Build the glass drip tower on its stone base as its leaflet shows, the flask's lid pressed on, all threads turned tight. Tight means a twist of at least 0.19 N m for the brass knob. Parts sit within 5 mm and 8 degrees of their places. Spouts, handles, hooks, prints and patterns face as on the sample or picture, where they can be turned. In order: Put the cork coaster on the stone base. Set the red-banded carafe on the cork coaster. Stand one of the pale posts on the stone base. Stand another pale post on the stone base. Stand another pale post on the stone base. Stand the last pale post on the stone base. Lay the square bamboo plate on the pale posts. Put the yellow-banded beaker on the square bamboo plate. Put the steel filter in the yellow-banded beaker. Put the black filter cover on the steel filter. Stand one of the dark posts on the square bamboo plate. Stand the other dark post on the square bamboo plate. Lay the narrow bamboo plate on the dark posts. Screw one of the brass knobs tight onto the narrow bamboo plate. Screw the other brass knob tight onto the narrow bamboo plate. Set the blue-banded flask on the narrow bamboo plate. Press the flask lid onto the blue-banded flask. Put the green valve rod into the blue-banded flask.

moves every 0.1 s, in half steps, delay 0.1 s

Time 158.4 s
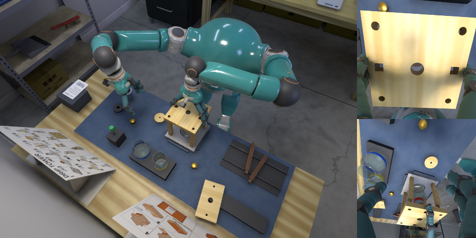C558 R447675382525597497513500599100t500441645i512558647m488558647e412653446 L500688374492599488414499551126t500582642i512421644m488421643e576637360

hold
L500498500498502501500
L499498498497502499500
hold
L500502500
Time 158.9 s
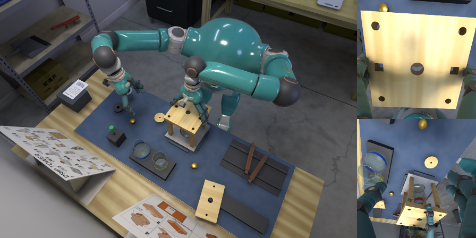C558 R447675382525597497513500599100t500441645i512558647m488558647e412653446 L500688373493599488414500552126t500582642i512421644m488421643e576637360

hold
hold
hold
L500500500
L500502500499498503500
L500508500i500533508m500522507
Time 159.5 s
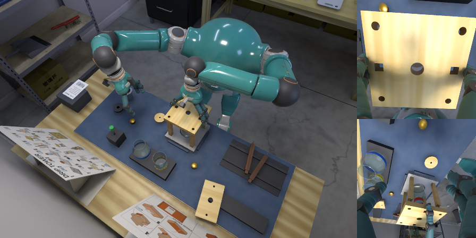C558 R447675382525597497513500599100t500441645i512558647m488558647e412653446 L500688374492599487414500551126t500582642i512421644m488421643e576637360

L500512500500500500500
hold
L501504502
hold
hold
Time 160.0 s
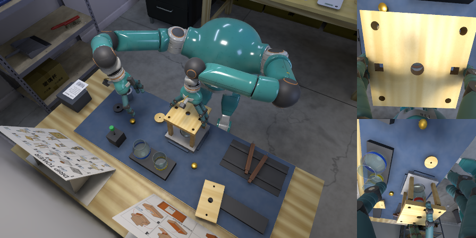C558 R447675382525597497513500599100t500441645i512558647m488558647e412653446 L500690374492599487414500551126t500582641i512421644m488421643e576638359

L500492500
L500484500
L498484501
hold
hold
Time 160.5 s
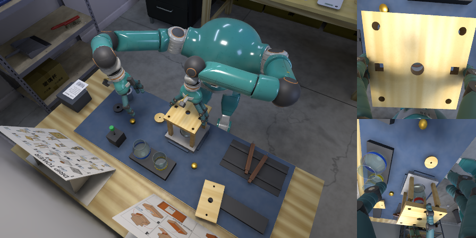C558 R447675382525597497513500599100t500441645i512558647m488558647e412653446 L500688374492599487414500552126t500582641i512422644m488421643e576637360

hold
L501498497502500499500
L501498497
L501500497
hold
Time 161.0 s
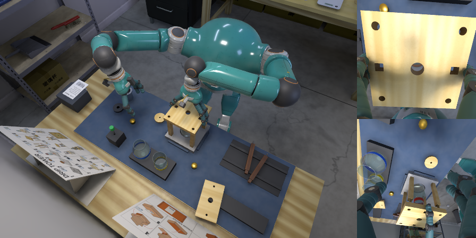C558 R447675382525597497513500599100t500441645i512558647m488558647e412653446 L500688373492599488414500552126t500582641i512422644m488421643e576637360

L500500500
L501500502
hold
hold
L500500500
L500504500502500499500
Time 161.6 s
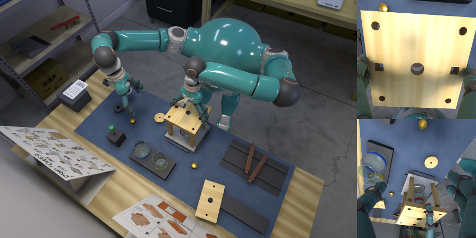C558 R447675382525597497513500599100t500441645i512558647m488558647e412653446 L500688373492599488414500552126t500582641i512422644m488421643e576637360

L500508500
L498512501
hold
L501504502
hold
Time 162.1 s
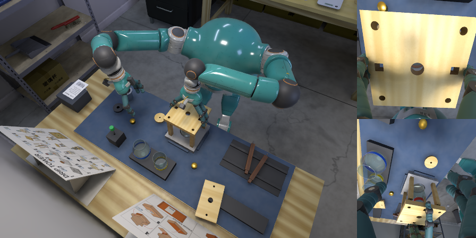C558 R447675382525597497513500599100t500441645i512558647m488558647e412653446 L500690374492599489414499552126t500582641i512422644m488421643e576638359

hold
L500494500
L500484500
L500484500
hold
hold
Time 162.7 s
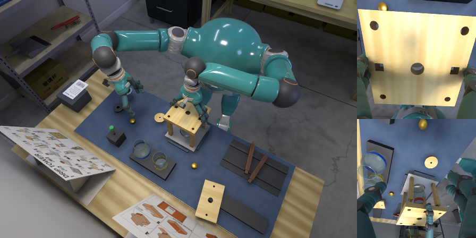C558 R447675382525597497513500599100t500441645i512558647m488558647e412653446 L500688374492599489414499552126t500582641i512422644m488421643e576637360

hold
L498502501
L498504501499502498500
L500504500t500466509i500534508m500521506
L500502500
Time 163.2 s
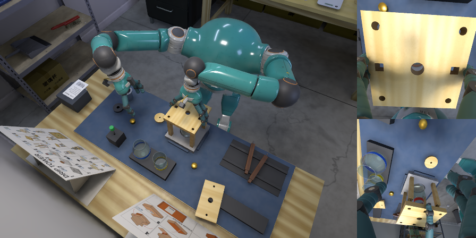C558 R447675382525597497513500599100t500441645i512558647m488558647e412653446 L500688374493599488415500552126t500582641i512422644m488421643e575638360

hold
hold
L501500502
hold
L502502499
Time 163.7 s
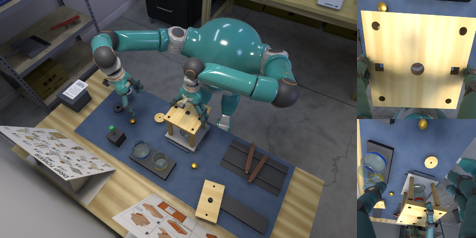C558 R447675382525597497513500599100t500441645i512558647m488558647e412653446 L500689374493599488415500552126t500582641i512422644m488422643e575638360

hold
L500502500
L498502501
L500506500
L500506500
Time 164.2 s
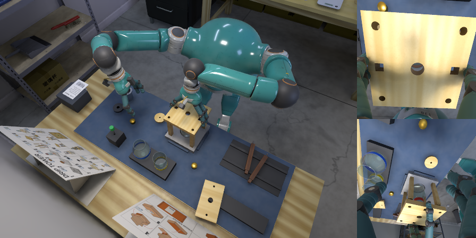C558 R447675382525597497513500599100t500441645i512558647m488558647e412653446 L500690374493599488415500552126t500582641i512422644m488422643e575639359

L500504500
hold
hold
hold
L501502502
L501506502
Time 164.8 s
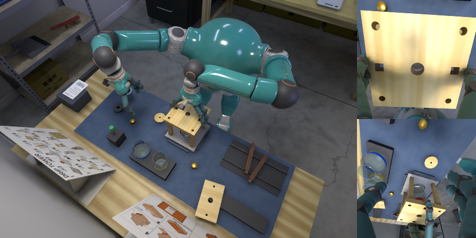C558 R447675382525597497513500599100t500441645i512558647m488558647e412653446 L500691374493599488415500552126t500582641i512422644m488422643e575639359

L501506502498498501500
L501506502
L501502502500500500500
L500500500
hold
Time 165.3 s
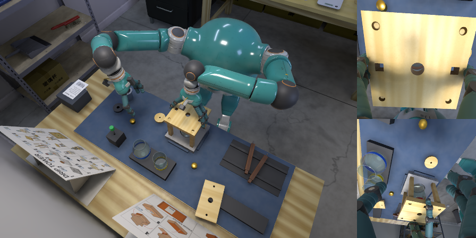C558 R447675382525597497513500599100t500441645i512558647m488558647e412653446 L500693374493599488414500552126t500582641i512422644m488422643e575639359

hold
L500500500t500483507i500517506m500510504
Lt500501500i500500501m500500501
Lt500501499i500499499m500499499
Lt500502498i500498498m500498498
Lt500502498i500497497m500497497
Lt500508494i500492495m500490494
Lt500507495i500492495m500489494
